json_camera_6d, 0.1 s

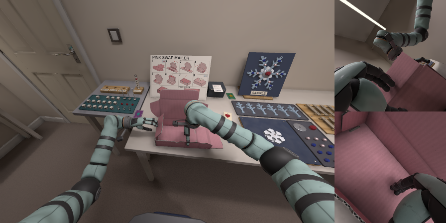R 100 138 567, -1 95 31, 7 -31 95, 81, tips 14 -7 102, 18 88 104, 3 88 105. L -74 82 582, 79 38 47, -61 53 59, 42, tips 13 -12 105, 18 -66 105, 3 -67 105. Base. Camera 535, -2 -71 -70
{"right": {"position": [0.100, 0.138, 0.567], "rotation": [-0.998, -0.028, 0.062, 0.068, -0.309, 0.948], "gripper": 0.081, "thumb": [0.014, -0.007, 0.102], "index": [0.018, 0.088, 0.104], "middle": [0.003, 0.088, 0.105]}, "left": {"position": [-0.074, 0.082, 0.582], "rotation": [0.025, 0.756, -0.654, -0.610, 0.530, 0.590], "gripper": 0.042, "thumb": [0.013, -0.012, 0.105], "index": [0.018, -0.066, 0.105], "middle": [0.003, -0.067, 0.105]}, "base": [0.000, 0.000, 0.000]}

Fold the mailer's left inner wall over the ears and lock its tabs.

{"right": {"position": [0.101, 0.146, 0.573], "rotation": [-0.998, -0.029, 0.058, 0.064, -0.271, 0.960], "gripper": 0.080, "thumb": [0.014, -0.007, 0.102], "index": [0.018, 0.089, 0.105], "middle": [0.004, 0.113, 0.098]}, "left": {"position": [-0.061, 0.077, 0.577], "rotation": [0.028, 0.755, -0.655, -0.574, 0.549, 0.607], "gripper": 0.042, "thumb": [0.013, -0.012, 0.105], "index": [0.018, -0.067, 0.106], "middle": [0.004, -0.068, 0.105]}, "base": [0.000, 0.000, 0.000]}
